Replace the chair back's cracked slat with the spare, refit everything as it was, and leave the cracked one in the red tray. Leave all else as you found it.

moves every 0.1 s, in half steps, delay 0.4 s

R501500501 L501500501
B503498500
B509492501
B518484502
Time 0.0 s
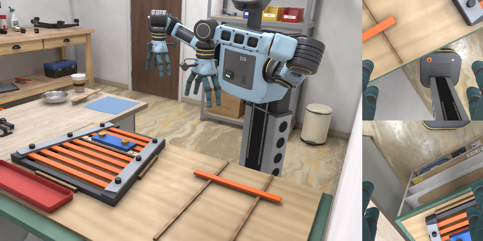C522 R482580602500600500553500415112t519434631i519566631m481566631r481434631e488539677 L524579511500600500447500585112t519566631i519434631m481434631r481566631e597538489

R494502503 L494500503 B527476504
B535469504
B541464505
B545460505
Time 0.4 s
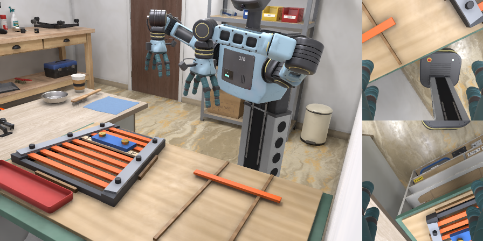C522 R480580602500600500553500415112t519434631i519566631m481566631r481434631e486539677 L522579511500600500447499585112t519566631i519434631m481434631r481566631e594538489

B547458506
B548458506
B547460506
B543462505
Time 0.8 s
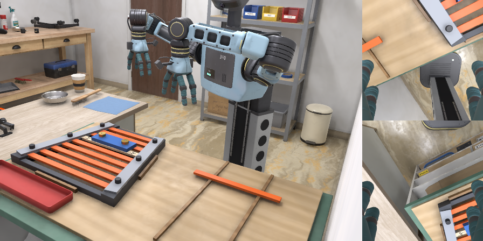C522 R457581604500600500554500416112t519434631i519566631m481566631r481434631e466539679 L501579514500600500446500584112t519566631i519434631m481434631r481566631e577538492

B538466504
B532472504
B524479503
B515486502
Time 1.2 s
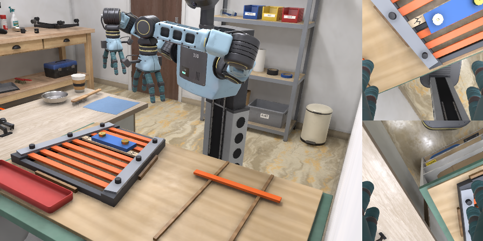C522 R430581606500600500556500417112t519434631i519566631m481566631r481434631e437539681 L476579517500600500444500583112t519566631i519434631m481434631r481566631e552538496

B507494501
hold
hold
hold
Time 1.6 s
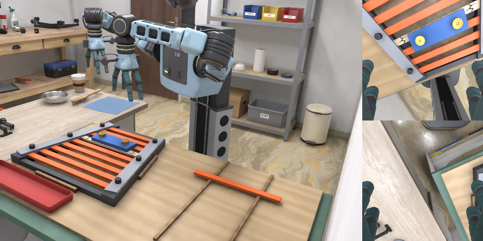C522 R413581607500600500556500417112t519434631i519566631m481566631r481434631e418539683 L459579519500600500443500582112t519566631i519434631m481434631r481566631e534538499

hold
hold
hold
hold
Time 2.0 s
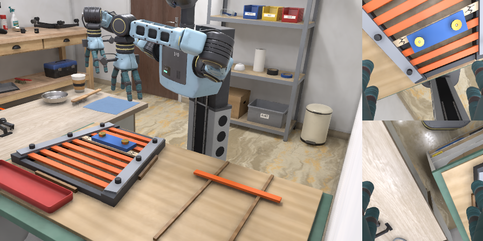C522 R413580607500600500557500418112t519434631i519566631m481566631r481434631e415539682 L460579519500600500443500582112t519566631i519434631m481434631r481566631e532538499

hold
hold
R497500497499504501500
R493504490493510504500
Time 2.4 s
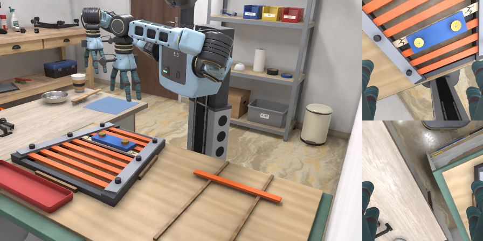C522 R412581607500600500557500418112t519434631i519566631m481566631r481434631e415539682 L459579519500600500443500582112t519566631i519434631m481434631r481566631e532538499

R485506483489520509500
R479506475482530513500
R472506465475540515500
R462506456467548518500
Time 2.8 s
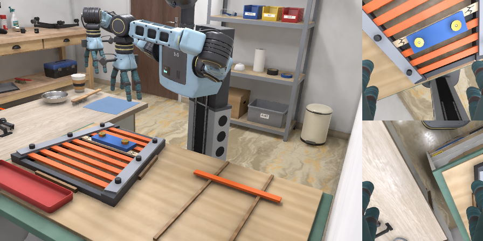C522 R412581606499600499555500416112t519434631i519566631m481566631r481434631e415539682 L459579519500600500443500582112t519566631i519434631m481434631r481566631e532538499

R456502448458556518500
R450496439448562517500e503504511
R447488434440566515500e505504515
R447478428428566512500e505506515
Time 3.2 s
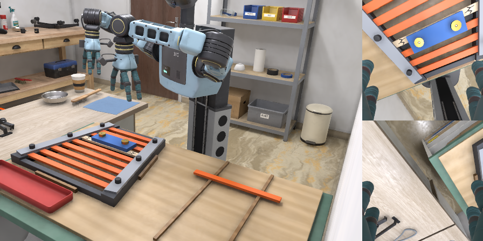C522 R408582602492599490540494409112t519434631i519566631m481566631r481434631e415540683 L459579519500600500443500582112t519566631i519434631m481434631r481566631e532538499

R449466422420564507500e503510517
R458454419409560500500e503512520
R471442417401552489500e503514520
R488432420395540481500e505514521
